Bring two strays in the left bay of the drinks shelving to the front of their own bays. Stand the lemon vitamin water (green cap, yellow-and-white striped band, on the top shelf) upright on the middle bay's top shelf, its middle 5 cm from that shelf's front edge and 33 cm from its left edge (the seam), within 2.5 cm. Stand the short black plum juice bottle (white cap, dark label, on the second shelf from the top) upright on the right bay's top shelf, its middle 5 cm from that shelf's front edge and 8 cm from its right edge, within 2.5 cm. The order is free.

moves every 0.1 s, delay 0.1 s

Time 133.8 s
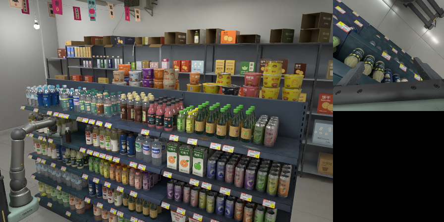C514 R240715776497600508403499475110e218655683

hold
R500499500
R500496500e500496500
R500492500e500491500
R500488500e500487500
R500484500e500483500
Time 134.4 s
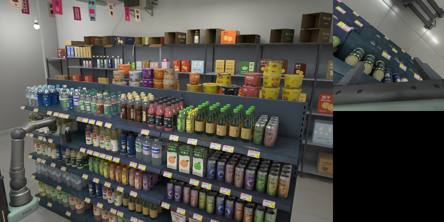C514 R240712776496600508403499475110e218652683

R500480500e500480500
R500477500e500479500
R500475500e500480500
R500477500e500480500
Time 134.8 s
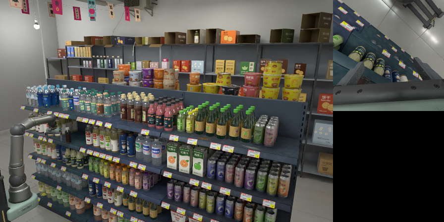C514 R240704776496600508403499475110e218645683

R500479500e500480500
R500480500e500480500
R500480500e500480500
R500480500e500480500
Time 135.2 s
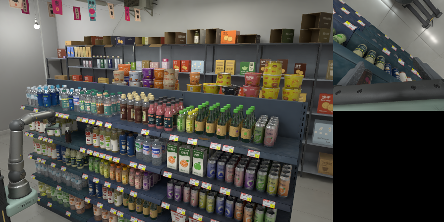C514 R240694776496600508403499475110e218636683

R500481500e500480500
R500480500e500480500
R500480500e500480500
R500481500e500480500
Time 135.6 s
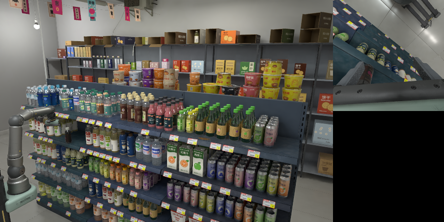C514 R240683776496600508403499475110e218625683

R500480500e500480500
R500480500e500480500
R500481500e500480500
R500481500e500480500
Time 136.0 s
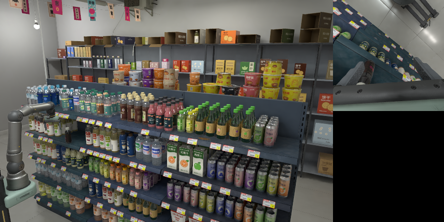C514 R240676776496600508403499475110e218618683

R500481500e500480500
R500480500e500480500
R500479500e500480500
R500479500e500480500
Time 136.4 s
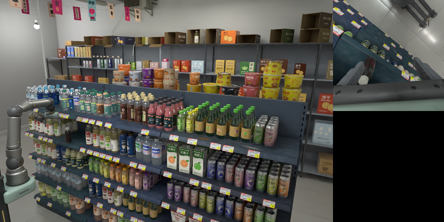C514 R240667776496600508403499475110e218609683

R500480500e500480500
R500481500e500480500
R500481500e500480500
R500481500e500480500
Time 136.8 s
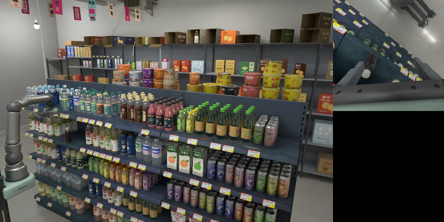C514 R240658776496600508403499475110e218600683

R500480500e500480500
R500480500e500480500
R500480500e500480500
R500481500e500480500
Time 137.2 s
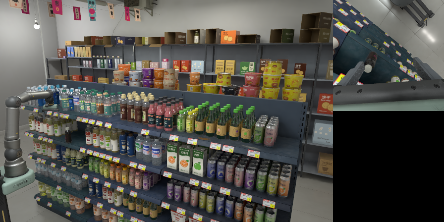C514 R240648776496600508403499475110e218589683

R500484500e500480500
R500489500e500483500
R500493500e500489500
hold
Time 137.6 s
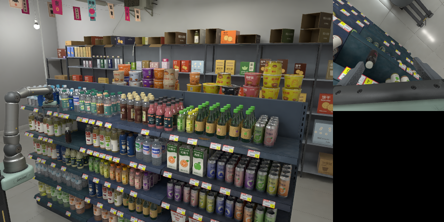C514 R240642776496600508403499475110e218583683

hold
R500499500
hold
hold
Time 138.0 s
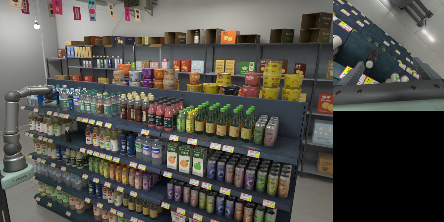C514 R240641776496600508403499475110e218582683

R500499500500487499500
R500500500501471498500
R500500500502459496500
R500500500502452496500
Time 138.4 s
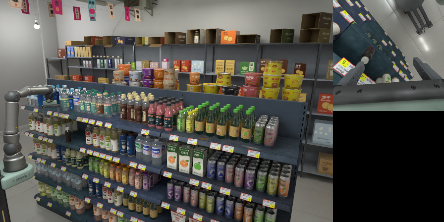C514 R240641776496600508415501447110e218582683

R500499500502448496500
R500500501502447495500
R500500500502447495500
R500500500501447495500
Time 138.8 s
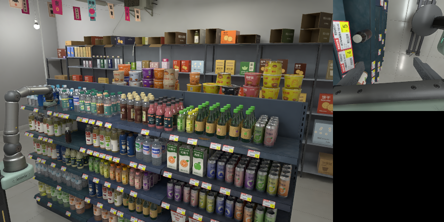C514 R240641776497600509489508401110e219582683

R500499500501447495500
R500499500502448496500
R500500500502448496500
R500500500502451495460
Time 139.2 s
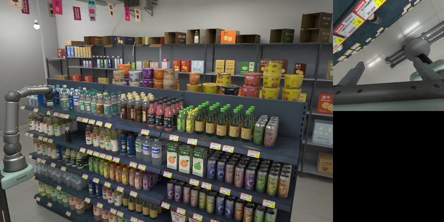C514 R240641776496600509565509424110e219582683

R500496504503469496460
R501491508504488497476
R502485516507495496500
R503478523510496495500
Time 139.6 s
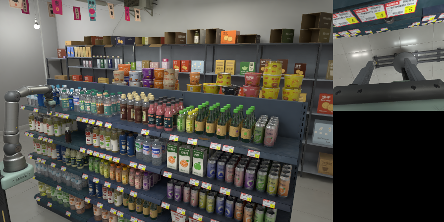C514 R240637780499599515585508448068e219582683

R503473526512495494500
R503471529514494493500
R502470530514494492500
R503469530514494492500
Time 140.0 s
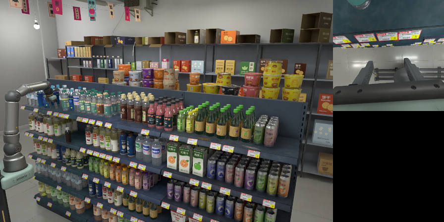C514 R241626791506595532589509456068e219582684

R503469530514494493500
R503469530514494493500
R502469530514494493500
R502469530515494493500
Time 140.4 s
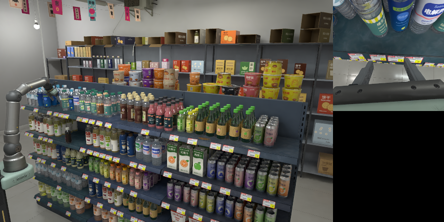C514 R242612804512585552594507466068e219582687

R503469529515494493500
R502469528514494493500
R502471527513494493500
R501474524512495494500
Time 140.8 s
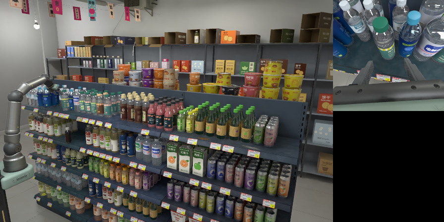C514 R243597819514568572598503478068e220583691

R501480517509497496500
R501488511506498497500
R501494506
hold
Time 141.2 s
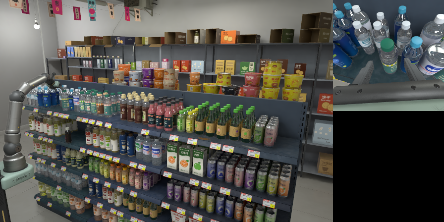C514 R243591824515560578598500482068e221584694

R500500499
hold
R500501501
R501502506
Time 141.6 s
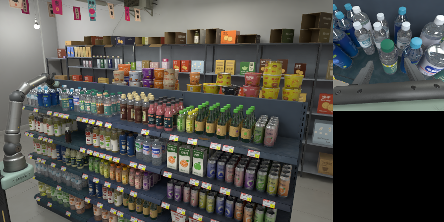C514 R243591824515560578598500482068e221584693

R502504513
R504507522
R506508529
R506508528
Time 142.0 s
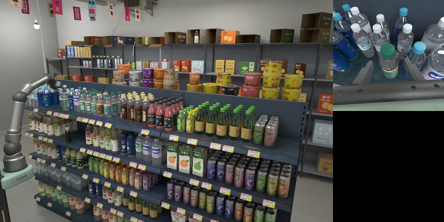C514 R245593832515560578598500481068e222586699

R504507523
R503504518
R503503515
R502502508
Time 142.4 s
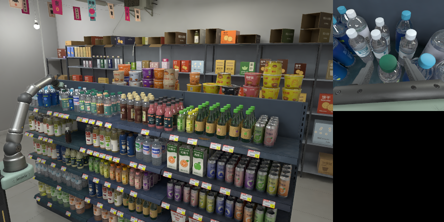C514 R247596842515560578598500482068e225592712

hold
hold
R500500500500500500465
hold
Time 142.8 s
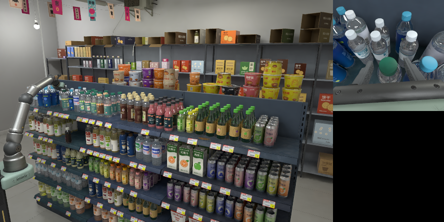C514 R247596843515560578598500482056e225592713

hold
hold
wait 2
R500494499
R500489497
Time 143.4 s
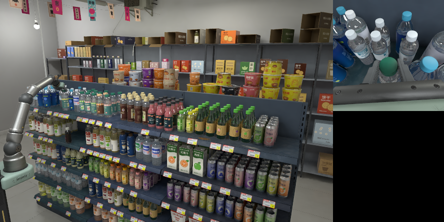C514 R247596843515561578598500482040e225593713

R497485488
R496485476
R499486463
R505491456
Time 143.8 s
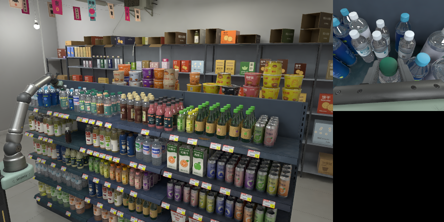C514 R246591836515560578598500482040e224590709

R516495455500504500500
R528497458500508500500
R538498465500509500500
R544498470500509500500
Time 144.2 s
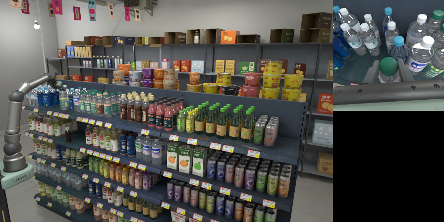C514 R258590815522561577596500472040e221583688

R546498473500509500500
R545498474501509500500
R546498473501509499500
R546498473500509499500
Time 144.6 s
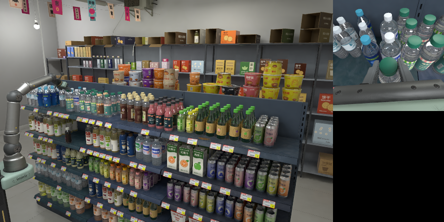C514 R276590805531560574592501461040e222582684

R546498474500510500500
R545499474500509500500
R545499473500509500500
R546498473501509500500
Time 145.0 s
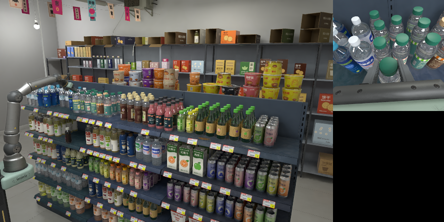C514 R299590792542561567585500447040e224582683

R546498473501509499500
R545498473500509499500
R545498473500509500500
R545499473500509500500
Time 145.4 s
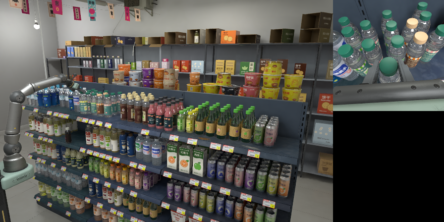C514 R318589782550560562578500437040e228583684

R545499473500510499500
R545498473500510499500
R545498473501509500500
R545498473501509500500
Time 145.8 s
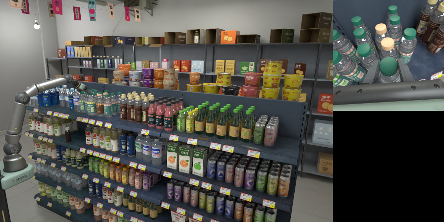C514 R341590769559561553567500425040e237585688

R545498473500509499500
R545499475500509499500
R545502477500509499500
R543503481500508499500
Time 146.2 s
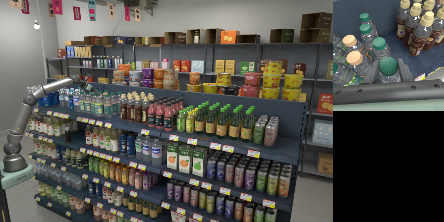C514 R362590758566561544556500417040e249591693

R537504486501507499500
R531504490501506500500
R521502494500504500500
R513502498500503499500
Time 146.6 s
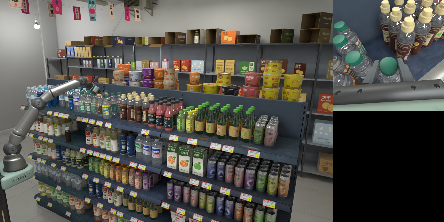C514 R375593754569561539548500412040e260597696

R505500499
hold
hold
hold
R499501500
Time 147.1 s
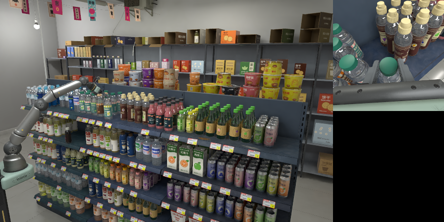C514 R378593753571560537547500412040e263599697

R499504500
R499505500
R500506499500500500528
R500504499
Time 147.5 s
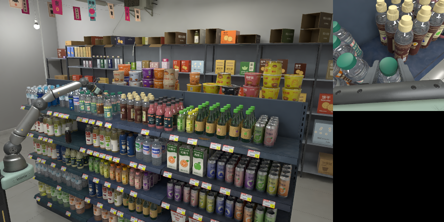C514 R378596754571560537547500412052e261598697

hold
hold
hold
hold
hold
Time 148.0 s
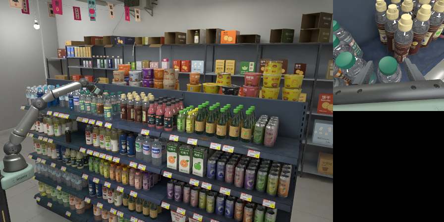C514 R378597753571560537547500412068e261598697

hold
R494500496
R486499490
R475496482
R467497476
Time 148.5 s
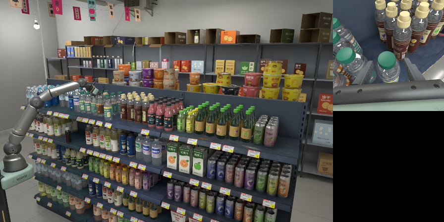C514 R372596749571560537547500412068e252592692

R460498472
R457500472
R455508478500499501500
R454517488500497501522
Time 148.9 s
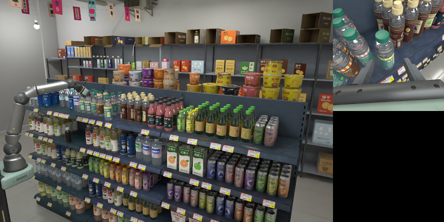C514 R353597737571560538547500412068e231582678

R457526501499494500500
R461533512499493500500
R465537518500493501500
R466537519500493501500
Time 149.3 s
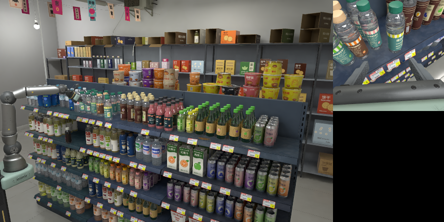C514 R335611741567560545556500417090e218580668

R466537520500492501500
R466537520500492501500
R467537519500493500500
R467538519500493500500
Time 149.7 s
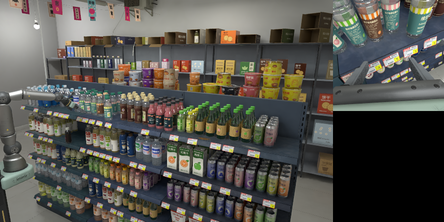C514 R321625748562560551564500423090e214580664

R466537520500493501500
R466537520499493501500
R466537519500493500500
R466537519500492500500
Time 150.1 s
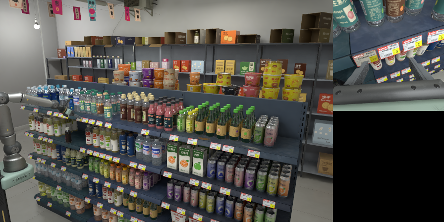C514 R306642757556560557572500430090e212580663

R466536519500492500500
R466537520500493500500
R466537520500493500500
R466537520500493501500
